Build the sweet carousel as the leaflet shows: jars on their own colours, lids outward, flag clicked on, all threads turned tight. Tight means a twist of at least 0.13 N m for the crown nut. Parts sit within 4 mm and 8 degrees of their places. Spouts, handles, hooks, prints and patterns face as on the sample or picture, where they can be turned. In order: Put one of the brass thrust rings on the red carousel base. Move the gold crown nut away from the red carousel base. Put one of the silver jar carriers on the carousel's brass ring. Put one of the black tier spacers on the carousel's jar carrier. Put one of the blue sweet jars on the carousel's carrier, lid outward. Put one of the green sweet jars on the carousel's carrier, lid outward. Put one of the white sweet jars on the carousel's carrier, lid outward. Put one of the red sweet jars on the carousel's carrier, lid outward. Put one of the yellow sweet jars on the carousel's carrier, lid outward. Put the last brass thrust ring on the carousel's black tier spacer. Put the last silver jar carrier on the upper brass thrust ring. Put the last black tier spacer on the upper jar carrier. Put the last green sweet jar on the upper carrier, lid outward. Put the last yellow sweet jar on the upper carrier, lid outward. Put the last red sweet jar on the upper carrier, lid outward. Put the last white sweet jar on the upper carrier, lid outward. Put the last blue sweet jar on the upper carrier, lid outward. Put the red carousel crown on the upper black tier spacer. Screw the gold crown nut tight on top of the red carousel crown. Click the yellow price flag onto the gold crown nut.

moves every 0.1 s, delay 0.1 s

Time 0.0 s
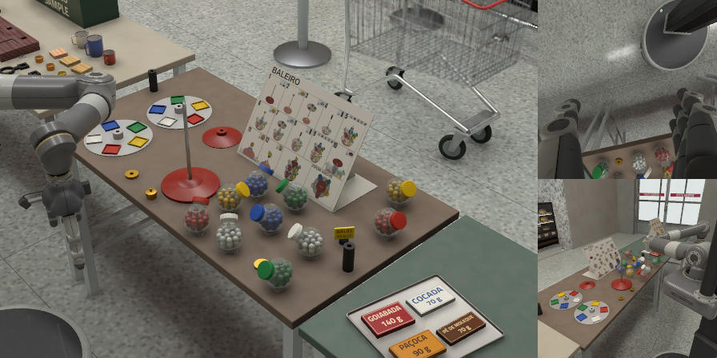C535 R376815631500600500463500593152t500408676i530590678m500590678r470590678e381767728

hold
Re501491502
Re501479505
Re502469505
Re500467504
Re498467504
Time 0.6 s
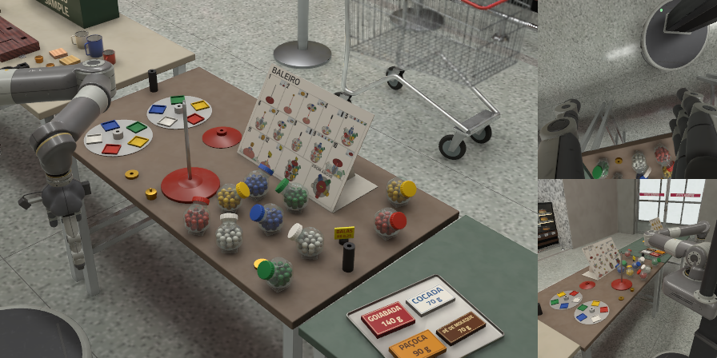C535 R375816631500600500463500593152t500408676i530590678m500590678r470590678e381759729

Re497464504
Re496464501
Re495463500
Re494465498
Re493465497
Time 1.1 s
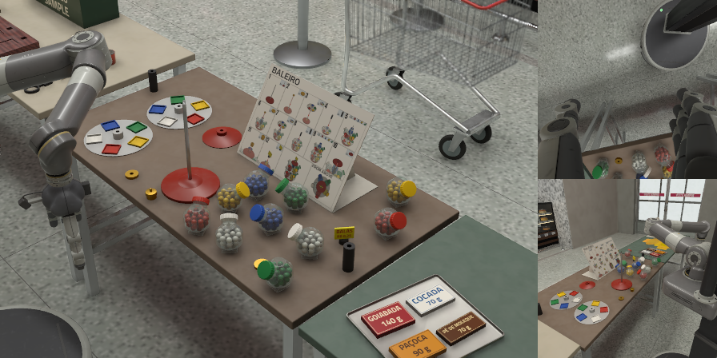C535 R376816631500600500463500593152t500408676i530590678m500590678r470590678e379735729

Re491464495
Re490465494
Re489466493
Re488467491
Re486467489
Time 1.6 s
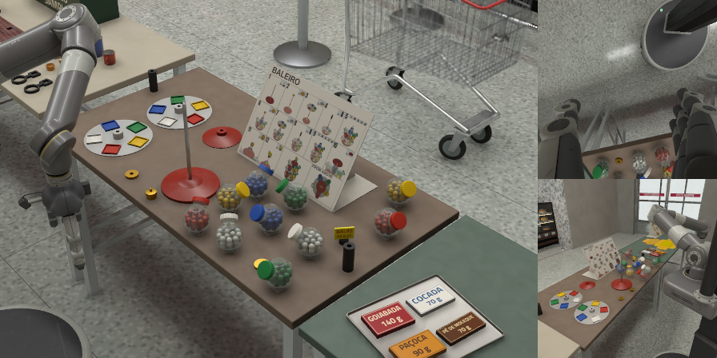C535 R376816631500600500463500593152t500408676i530590678m500590678r470590678e374719726

Re485468488
Re485470487
Re484471486
Re483472484
Re483475484
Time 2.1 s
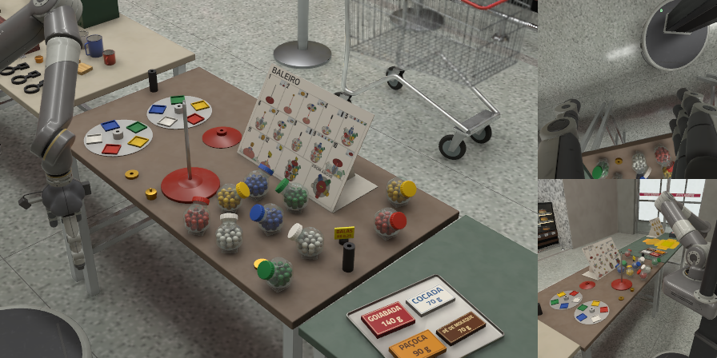C535 R375816631500600500463500593152t500408676i530590678m500590678r470590678e364699717

Re483477483
Re483478483
Re483480482
Re483482482
Re483484482
